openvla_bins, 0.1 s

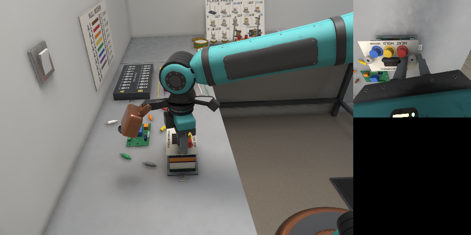R 16 80 717, 4 83 56, 23 54 -81, 28. Base. Camera 1372, -4 -83 -56

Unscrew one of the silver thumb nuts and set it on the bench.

128 128 128 128 128 128 64 128 128 128
